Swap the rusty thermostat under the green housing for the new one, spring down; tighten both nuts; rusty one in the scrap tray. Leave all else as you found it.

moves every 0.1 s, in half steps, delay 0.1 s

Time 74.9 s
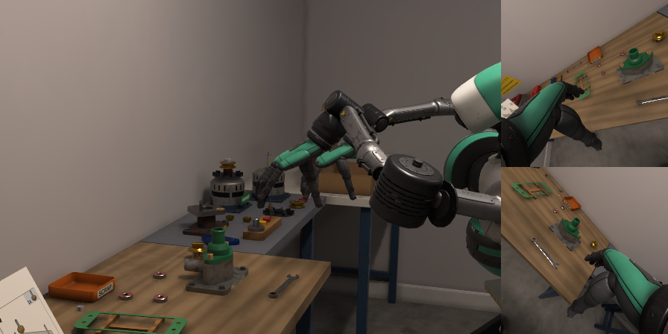C510 R550593683499600500400499506096t515488623i521606624m504606625r487607622l472604602e652542719 L522582606501600500600499494096t515512623i521394624m504394625r487393622l472396602e563558524

hold
Lm500502500
Li498500500m500519499r500511501l500502501
Li496500500m500544485r500542494l502524507
Li495500500m501555462r502563467l506554496
Lm502540457r503550448l507561468
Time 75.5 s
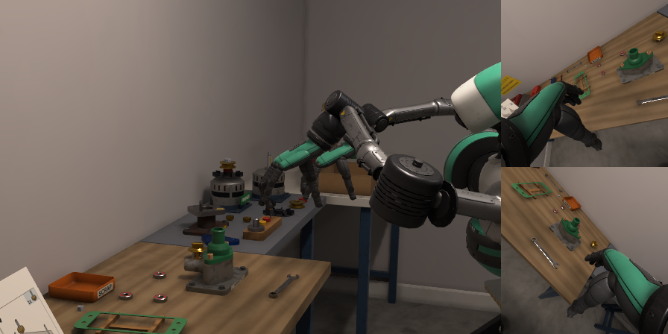C510 R550593683499600500400499506096t515488623i521606624m504606625r487607622l472604602e652542719 L522582606501600500600499494086t515512623i518395624m504429617r487424620l473412608e563558524

Li498500500m502517470l505538455
Lm501504488l501510465
Lm500501494l500500486
Lm500500495r500499495l500499494
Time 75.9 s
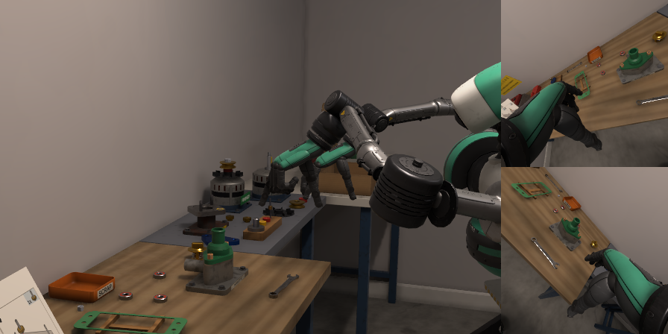C510 R550593683499600500400499506096t515488623i521606624m504606625r487607622l472604602e652542719 L522582606501600500600499494072t515512623i515395624m506457579r490461571l478462564e563558524

Rm500498500
Ri498500500m500481499r500489501l500498501 Lr500500498
Ri496500500m500456485r500458494l502476507 Lr500500499
Ri495500500m502445462r502437467l506446496
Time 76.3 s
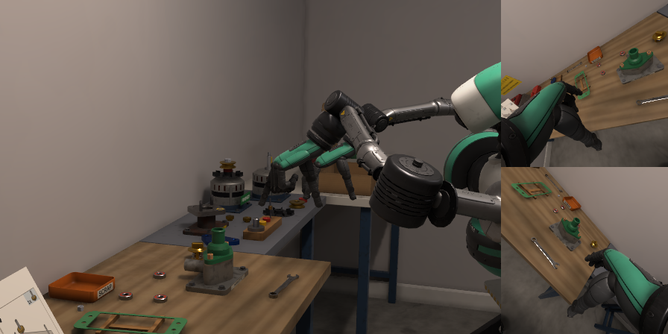C510 R550593683499600500400499506096t515488623i520606624m504593625r487599622l472602603e652542719 L522582606501600500600499494072t515512623i515394624m506456574r490460567l479461560e563558524

Rm502460457r503450448l507440468
Ri498500500m502483470l505462455
Rl501489465
Rm500499494l500500486
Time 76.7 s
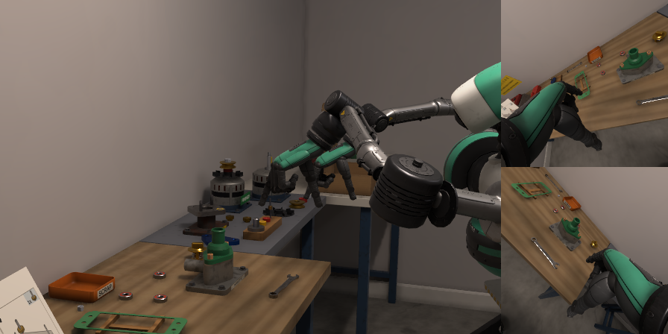C510 R550593683499600500400499506071t515488623i516605624m506544580r490539572l479537570e652542719 L522582606501600500600499494072t515512623i515394624m506457574r490460566l479461560e563558524

Rm500500495r500501495l500501494
B502499499
B506498496
B512496493
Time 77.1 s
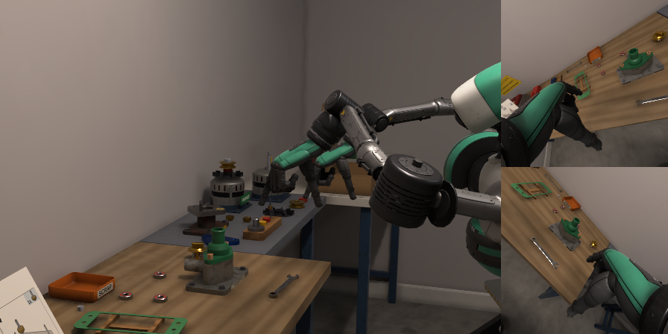C510 R550593683499600500400499506072t515488623i515605624m506543574r490540567l478539560e652542719 L522582606501600500600499494072t515512623i515394624m506457574r490460566l479461560e562558524

B518495489
B523493485
B528491482
B532489479
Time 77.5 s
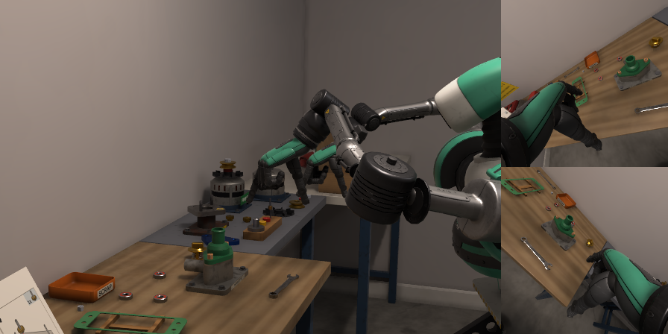C510 R545593690499600500400499509072t515488623i515605624m506543574r490540566l478539560e649542721 L514582614501600500600499490072t515512623i515394624m506457574r490460566l479461560e553558529

R500500502 B536488477
B538487476
B540486475
B540486474
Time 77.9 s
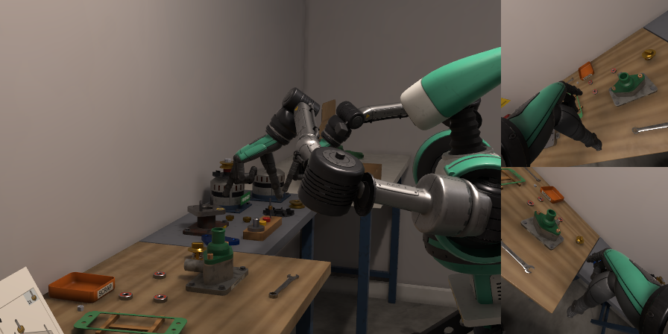C510 R536593703499600500401499516072t515488623i515606624m506543574r490540566l478539560e642542727 L500582629501600500599499483072t515512623i515394624m506457574r490460566l479461560e535558542

B540486474
B539487475
B538487476
B535488477
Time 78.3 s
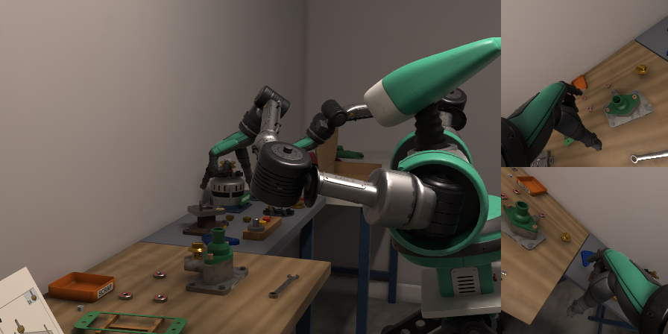C510 R528593719499600500403499524072t515488623i515606624m506543574r490540566l478539560e636542735 L486582648501600500597499476072t515512623i515394624m506457574r490460566l479461560e514558558

B531490480
B527491483
B522493486
B516495489
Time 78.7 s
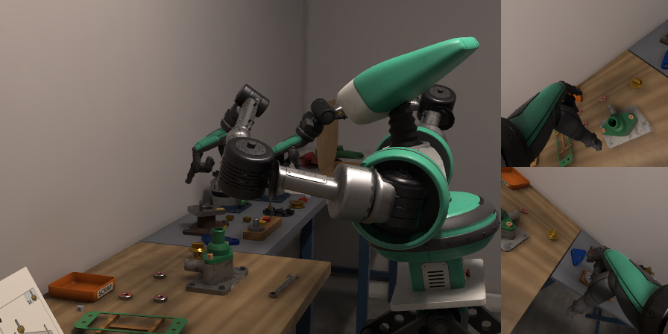C510 R523593731499600500404499529072t515488623i515606624m506543574r490540566l478539560e631542741 L477582663501600500596499471072t515512623i515394624m506457574r490460566l479461560e499558572

B510497493
B505498497
hold
hold
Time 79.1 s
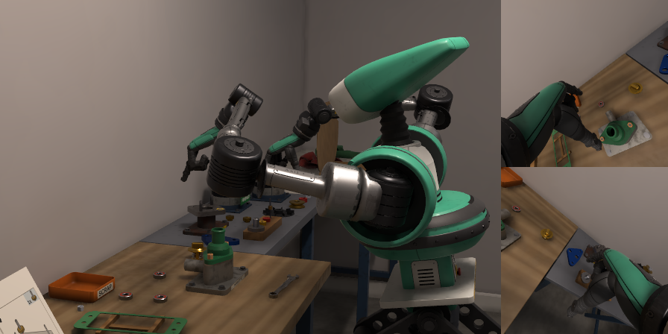C510 R521593734499600500405499531072t515488623i515606624m506543574r490540566l478539560e629542743 L474582667501600500595499469072t515512623i515394624m506457574r490460566l479461560e493558577

hold
hold
hold
hold
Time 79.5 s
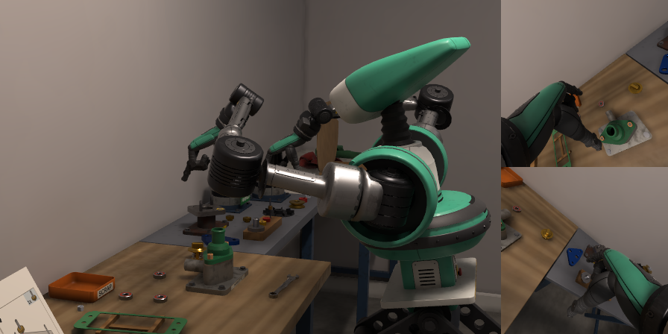C510 R522593734499600501405499531072t515488623i515606624m506543574r490540566l478539560e629542743 L475582667501600500595499469072t515512623i515394624m506457574r490460566l479461560e493558577

R502498500
R501498504498502501500e505512505
R502500507495506503500e506524510
R502502509491508504500e507534512
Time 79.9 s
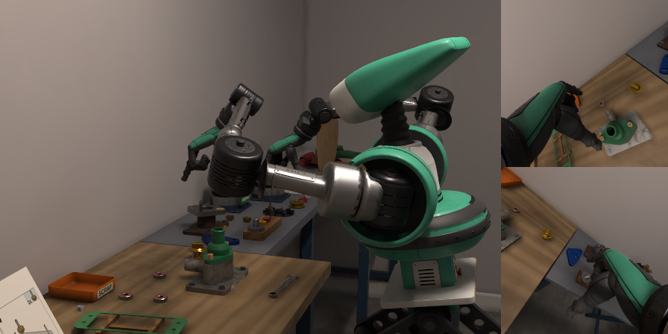C510 R522593735499600499405499532072t515488623i515606624m506543574r490540566l478539560e629542744 L475582667501600500595499469072t515512623i515394624m506457574r490460566l479461560e493558577

R502502509488508505500e507540512
R499504506488508505500e504548517
R496504501488506505500e497554520
R491506496487506503500e489556522
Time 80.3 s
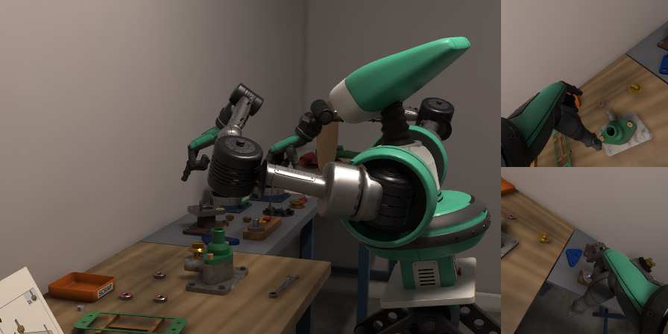C510 R521594736495599491407498537072t515488623i515606624m506543574r490540566l478539560e631551747 L475582667501600500595499469072t515512623i515394624m506457574r490460566l479461560e493558577

R486508490487504503500e480558522
R479510483487502501500e472558524
R474506473491498502500e461550524
R471504466494496501500e453546526
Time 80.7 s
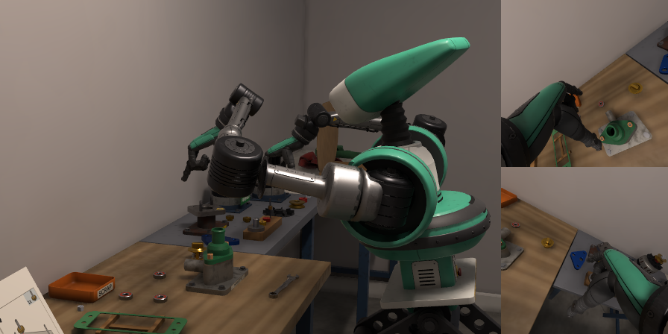C510 R518596733493598482408501539072t515488623i515606624m506543574r490540566l478539560e627563751 L475582667501600500595499469072t515512623i515394624m506457574r490460566l479461560e493558577

R468500461496494499500e443536521
R467498459500494498500e438526520
R467498457503494497500e434516517
R469492459507492496500e436502511 Le500496498
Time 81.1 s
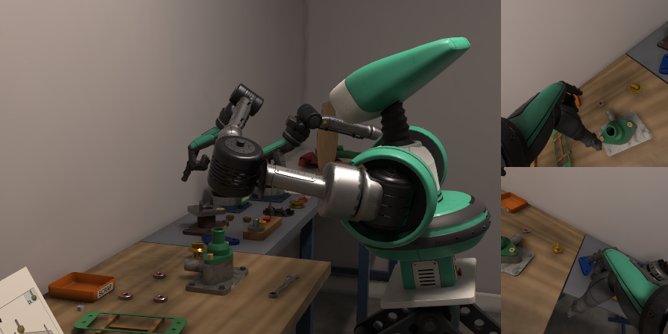C510 R511596724495598480406502535072t515488623i515606624m506543574r490540566l478539560e616571756 L475582667501600500595499469072t515512623i515394624m506457574r490460566l479461560e493558577

R472490462511492497500e438490508
R477490466515494497500e443482505
R480490471515496497500e450480502
R485488478515498497500e457478500
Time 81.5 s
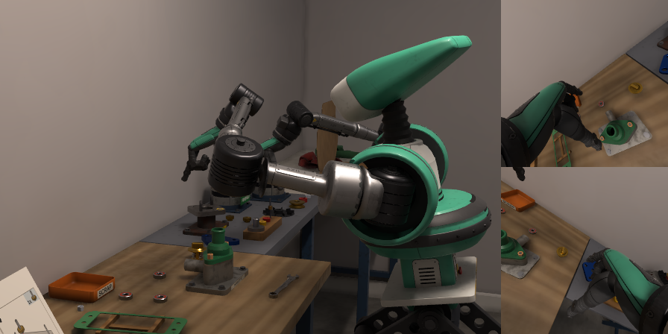C510 R506594717498599489405502531072t515488623i515606624m506543574r490540566l478539560e603570757 L475582667501600500595499469072t515512623i515394624m506457574r490460566l479461560e494557577

R487488485513498497500e464476497
R491490487511498498500e474480498
R496492493508500500500e482486498
R497496495504500499500e490492500
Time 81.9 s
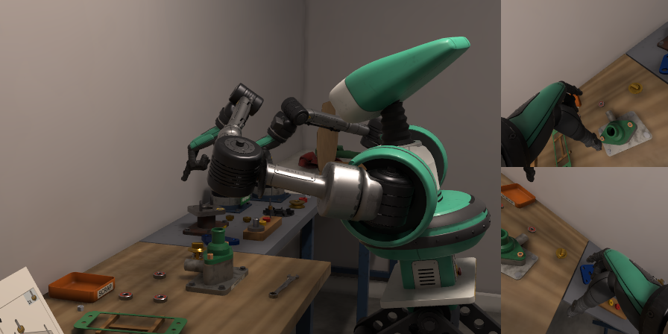C510 R503592714500600498405500530072t515488623i515606624m506543574r490540566l478539560e595565757 L475582667501600500595499469072t515512623i515394624m506457574r490460566l479461560e493558577

hold
hold
hold
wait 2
R500500500502500500500t500502500i500499500 L501502494500508500500t500498500i500501500
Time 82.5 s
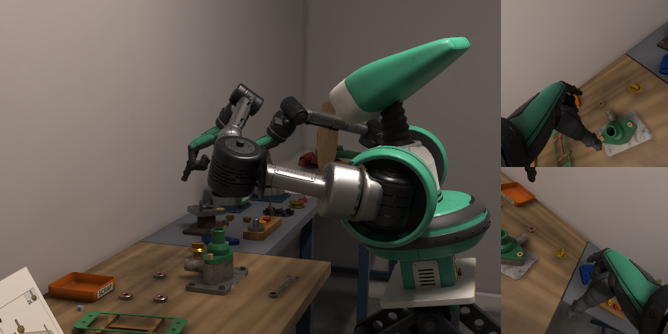C510 R503592714500600500405500530072t515488623i515606624m506543574r490540566l478539560e594564757 L475582667501600500595499469072t515512623i515394624m506457574r490460566l479461560e493558577

Rt500507502i500493502 L501504488500516500500t500493502i500507502
R500500498t500512501i500488501 L500506482500522500500t500488501i500512501
Rt500515501i500485501 L501508480500526500500t500485501i500515501
R502500499i500488500 L503510480500526500500i500512500
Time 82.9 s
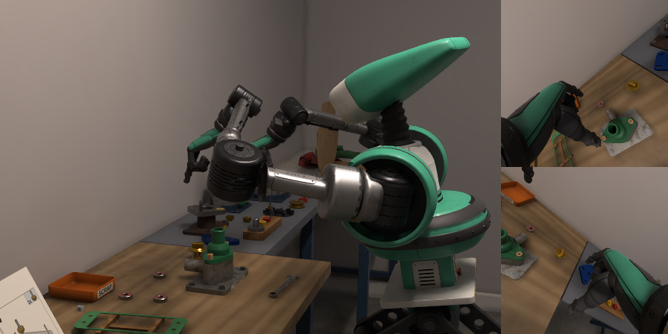C510 R503592714500600500405500530061t515494625i515598626m506543574r490540566l478539560e594564757 L475583665501600500592499460062t515505625i515402625m506457574r490460566l479461560e493560573

R502502500t500510500i500489500 L502508482500526500500t500490500i500512500
Rt500511500i500488500 L502506482500526500500t500489500i500512500
Rt500511500i500488500 L501508480500526500500t500489500i500512500
Rt500510500i500488500 L501508480500526500500t500490500i500512500
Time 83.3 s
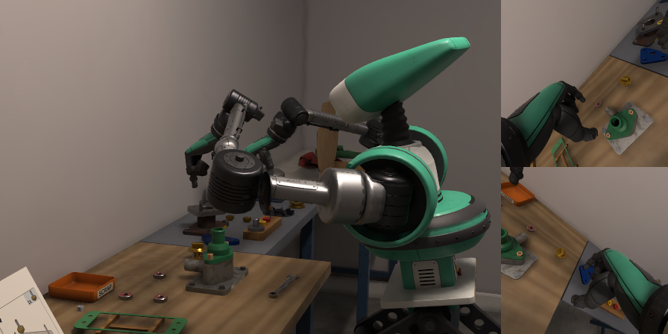C510 R503592714500600500405500530038t515510625i515582626m506543574r490540566l478539560e594564757 L475585661501600499582499443038t515490625i515419625m506457574r490460566l479461560e494563566

R500500500t500509500i500490500 L501508480500526500500t500491500i500510500
Rt500509500i500495500 L502508482500526500500t500491500i500505500e508508469
R500502500t500502499i500496499 L502508482500526500500t500498499i500505499
Rt501513497i502484496m500500498r500500498l501501498 L501508480500524500500t501487497i502516496m500500498r500500498l500499498
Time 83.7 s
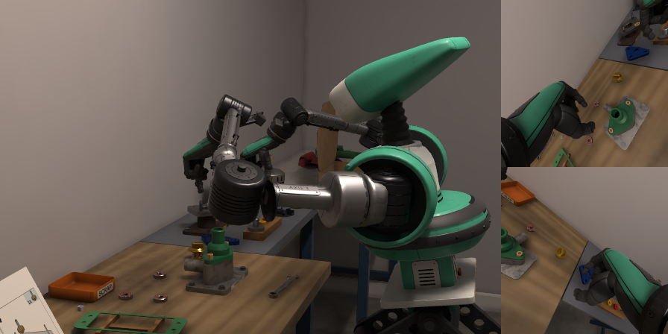C510 R503592714500600500405500530020t515522625i516569626m506543574r490540566l478539560e594564757 L475586657500600499569499428020t515478625i516431626m506457574r490460566l479461560e495566559

Rt500503500i499499500m500501500r500500499l500501500 L501510480500524500500t500497500i500501500m500499500r499500500l500499500
R500500498t500509498i500494498m500500499r500500499l500500499 L502508482500526500500t500491499i500505499m500500499r500500499l500500499
Rt499497501i498507502m500500501r500500501l500500501 L503508480500526500500t499503501i498492502m500500501r500500501l501500501
R502500500i499505501 L501508480500526500500i499495501
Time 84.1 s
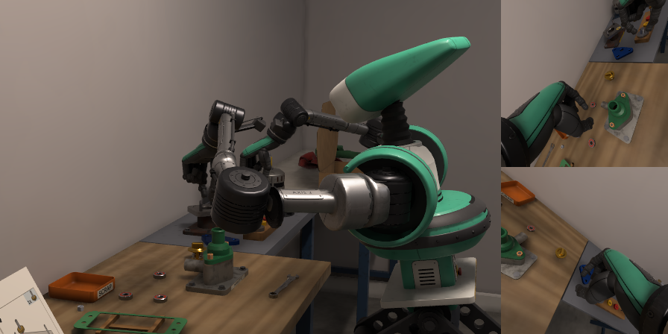C510 R503592713500600500405500530009t516529624i516562624m506544573r490540565l479539559e594564757 L476588653500600499555500416009t516471624i516438624m506456573r490460566l478461559e497569553

R502500500 L501508480500526500500
L500508482500526500500
R500502500 L502508482500524500500
L502508484500522498500
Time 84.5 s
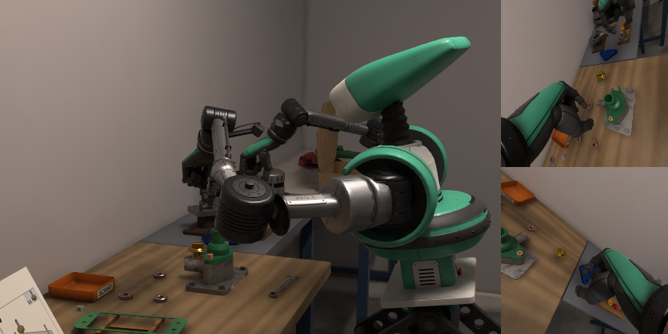C510 R503593714500600500405500530014t515526624i515567625m506544574r490540566l479539560e594564757 L476590648500600500538500407014t515474624i515433625m506456574r490460566l479461560e498572548

L501506488500518498500
L500502492500510500500
hold
hold
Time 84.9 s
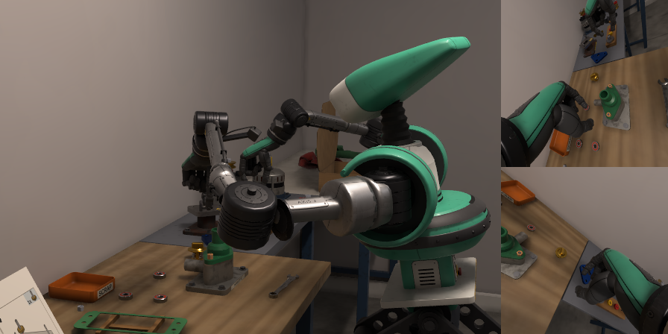C510 R503593714500600500405500530014t515526624i515567625m506544574r490540566l479539560e594564757 L476591646500600500526500403014t515474624i515433625m506456574r490460566l479461560e499574546

hold
R500496500 L502498500
Re498508501 Le496502501
Re493518502 Le491512504
Re489528503 Le488522507
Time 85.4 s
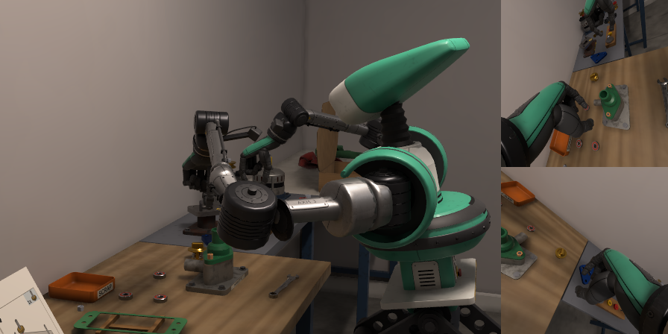C510 R503593714500600500405500530014t515526624i515567625m506544574r490540566l479539560e594565757 L477591646500600500525500403014t515474624i515433625m506456574r490460566l479461560e499574546

Re489526503 Le488520507
R500500500e491522502 L500498500e490518506
Re494514501 Le493512504
hold
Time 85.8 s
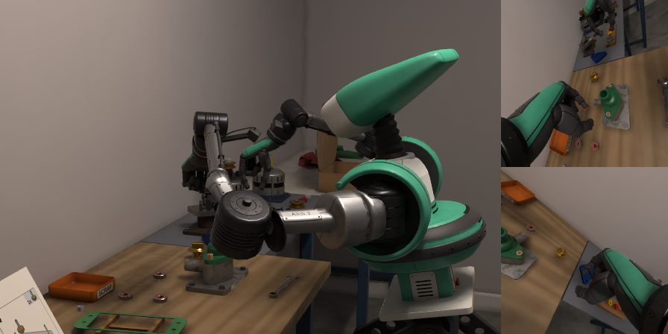C510 R503593714500600500405500530014t515526624i515567625m506544574r490540566l479539560e592570757 L476592646500600500526500403014t515474624i515433625m506456574r490460566l479461560e497578548

hold
hold
hold
L500502500
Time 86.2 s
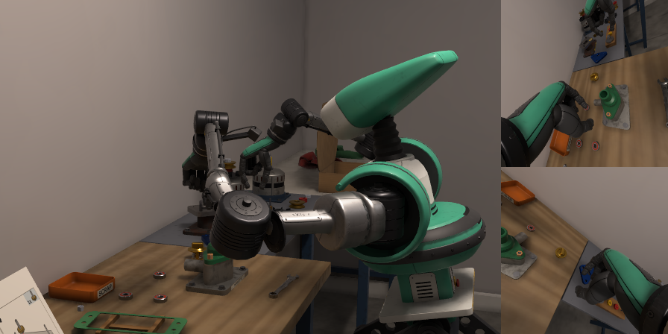C510 R503593714500600500405500530014t515526624i515567625m506544574r490540566l479539560e591571757 L476591646500600500526500403014t515474624i515433625m506456574r490460566l479461560e496579548

L502512500
L501530504500502500500
L502554509
L505578514500502500500
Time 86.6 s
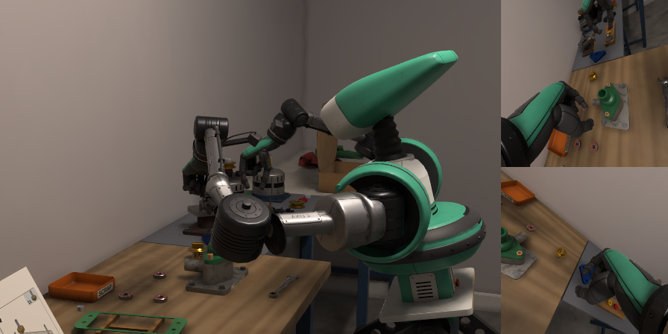C510 R503593714500600500405500530014t515526624i515567625m506544574r490540566l479539560e591571757 L477594646500600500525500403014t515474624i515433625m506456574r490460566l479461560e497580547

L505586514500502500500
L505580514
L505564512500502500500
L506550510e502514499
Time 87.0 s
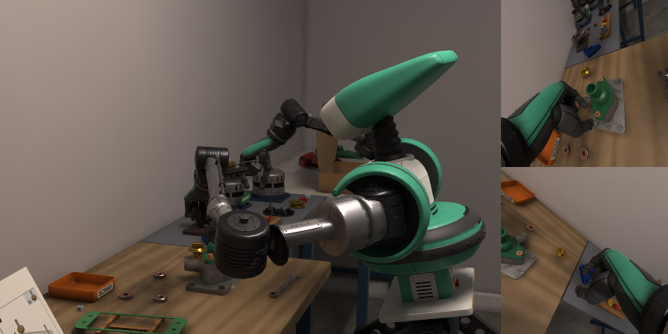C510 R503593714500600500405500530014t515526624i515567625m506544574r490540566l479539560e591571757 L477613649500600500524500403014t515474624i515433625m506456574r490460566l479461560e497587546

L502532507
hold
hold
L500500500
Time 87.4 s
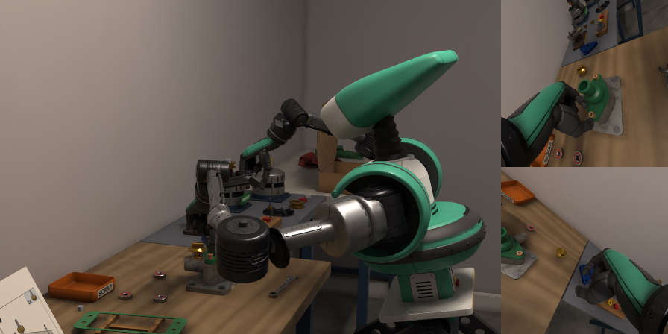C510 R503593714500600500405500530014t515526624i515567625m506544574r490540566l479539560e591570757 L478618650500600500523500403014t515474624i515433625m506456574r490460566l479461560e498589546

hold
L500500500500496500500t500498500i500502500
L500502500500488500500t501493499i501506499m500500499r500500498l500500499
L500504500500478500500t500498500i500502500m500500501r500500499l500501500
L502508500500470500500t500494499i500505499m500500499r500500499l500500499
L500508500500466500500t500502500i499498500m500500501r500500501l500500501
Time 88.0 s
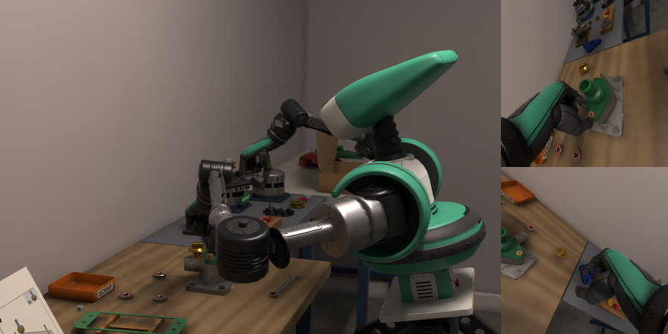C510 R503593714500600500405500530014t515526624i515567625m506544574r490540566l479539560e591571757 L478619651500600500531500405008t515470624i516437625m506456574r490460565l479461559e498589546

L500508500502464500500
L500508500502464500500t500503501
L502510500500464500500
L500510500500472500500t500499500i500501500
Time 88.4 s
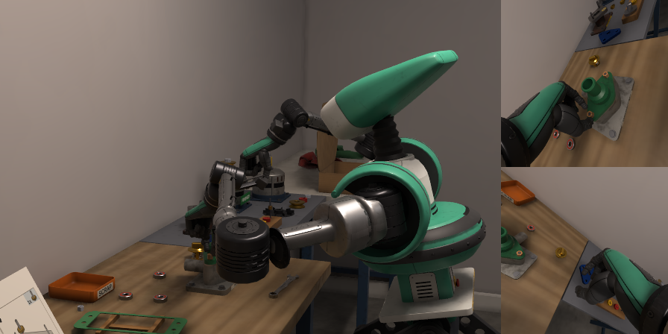C510 R503593714500600500405500530014t515526624i515567625m506544574r490540566l479539560e591571757 L478621650500600500555500416010t515471624i515435625m506456575r490460566l479461560e498589546

L500512500500482500500t501494499i501505499m500500498r500500499l500500499
L500512500500490500500t500495500i500503500m500500499r499500500l501500500
Li500502501r500500501e498494500
L502500500500474500500t500497501i500502501m500500501r500500501
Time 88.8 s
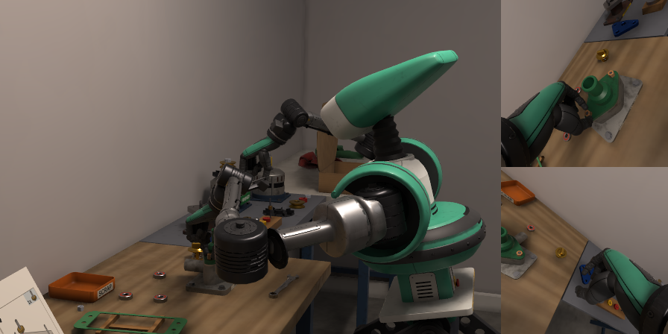C510 R503593714500600500405500530014t515526624i515567625m506544574r490540566l479539560e591571757 L478623651500600500567500426005t516467624i516439625m506456573r490460566l479461559e497590548

L500500500498434500500t499502500i500503500
L500500500500404500500t500497499r500500499l500500499
L500500500500392500500t501492497i501506498m500500498r500500497l500500498
L502500500500390498500t502487496i502511496m500500497l500500497e474478599
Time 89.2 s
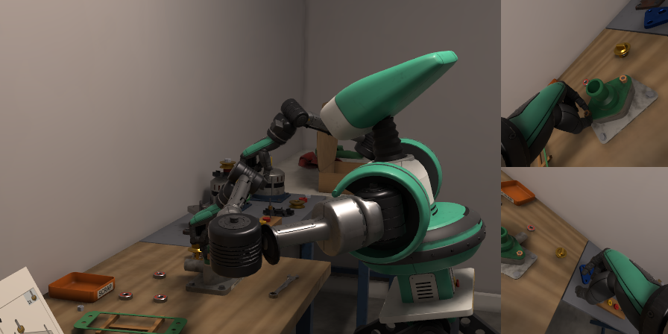C510 R503593714500600500405500530014t515526624i515567625m506544574r490540566l479539560e591571757 L478623651501600500591500458004t515467625i516440625m506456574r490460566l479461560e494589556

L502500500500390498500m500500497r500500497e480442600
L502500500498390500500t501489497i502512496m500500497r500500497l501500497e489416596
L502500500498390500500m500500497r500500497e501400591
L500500498498408500500t502495498i501506498m500500499r500500499l500500499e509410572
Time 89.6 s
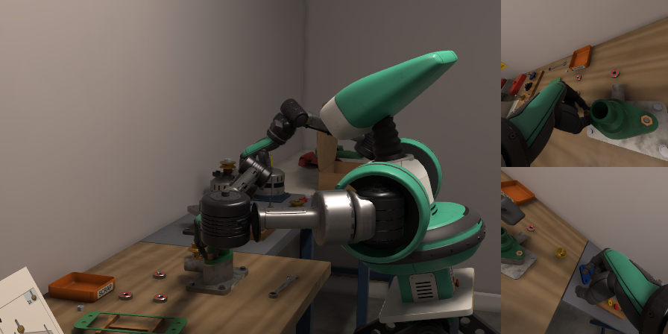C510 R503593714500600500405500530014t515526624i515567625m506544574r490540566l479539560e591571757 L478624651501600501593499536001t514464624i516441625m507456571r490460562l479461556e489580575

L500500498500436500500t502501500i499500500m500500502r500500502l500500501e511442548
L502500499500466500500t501501500i499499500m500500502r500500502
L502500499500486500500t501502500i499498500l500500502
L500500502l500500501
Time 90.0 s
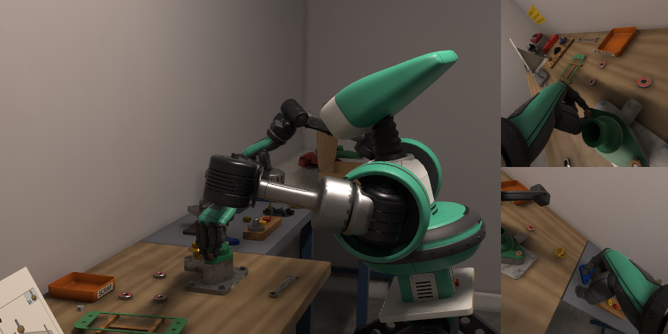C510 R503593714500600500405500530014t515526624i515567625m506544574r490540566l479539560e591570757 L478623650500600500564500576003t513466624i516440625m507456571r490460563l479461556e491567586

hold
hold
L500500500500514500500t502501500e504478493
L500500500500532500500e509456482
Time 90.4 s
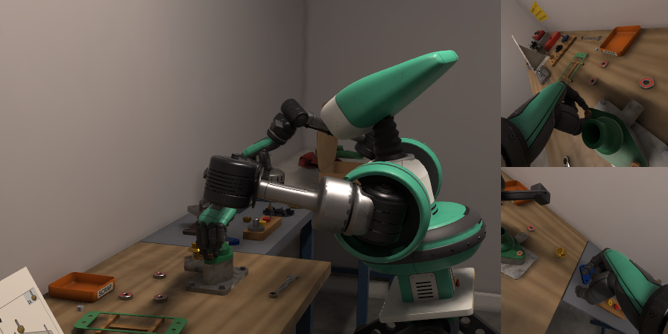C510 R503593713500600500405500530014t515526624i515567625m506544574r490540566l479539560e591571757 L478623650500600501563500578004t513467623i516439625m507456571r490460563l479461557e491567586

L500500500498564500500e509458463
L500498500498590500500
L500498498498604500500e506488415
L500500498500608502500
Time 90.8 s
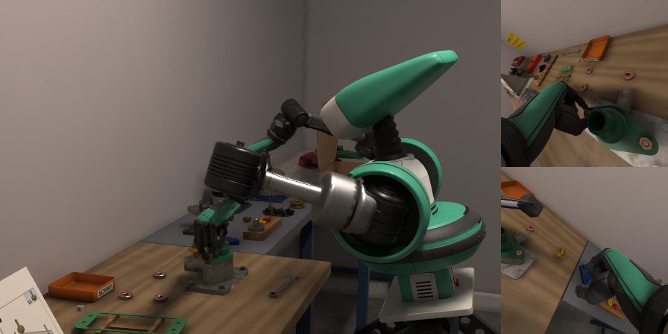C510 R503593714500600500405500530014t515526624i515567625m506544574r490540566l479539560e592571757 L478624651501600500589499545005t515467623i516439625m507456571r490460563l479461557e492560578

L500500500500610502500
L500500500500608500500e519520396
L500500498500608500500t499500501
L502500499500608500500
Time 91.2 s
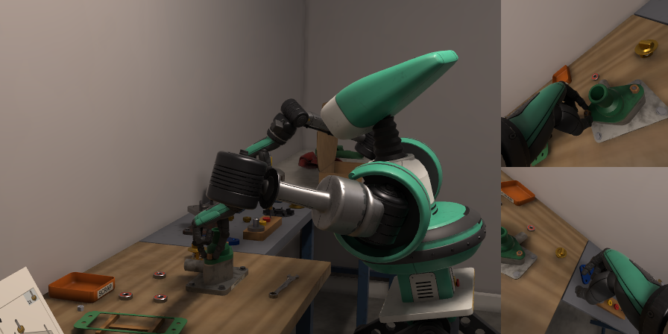C510 R503593714500600500405500530014t515526624i515567625m506544574r490540566l479539560e591571757 L478624650501600499595499468006t516467623i515437625m507456571r490460563l479461557e495561558

L502498500500602500500t499499500i501504499e520524443
L503500503502594499500t500499500i501504499m500500503r500500503l500500502
L507498506502576499500
L513498507502554499500t501495499i502508498m500500501r500499501
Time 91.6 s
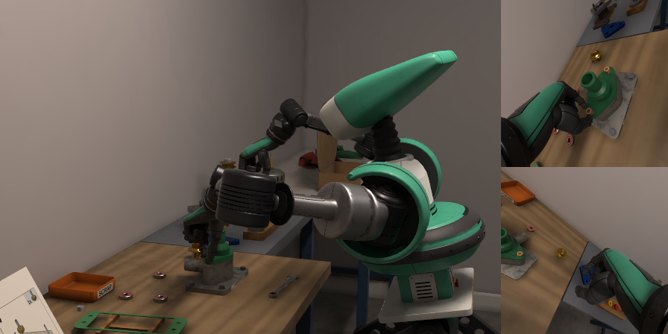C510 R503593713500600500405500530014t515526624i515567625m506544574r490540566l479539560e591571757 L476624649499600499549499413007t515467624i515435626m507456572r490460564l479461558e500566545

L517498508500512498500t501491498i502512497m500500497r500499498l501499498
L520498509501460496500t501489497i502515496r500500497
L521498507501424496500t501491497m500500497r500500497l501500497
L519498505503408497500i502513496m500500497r500500497l500500498
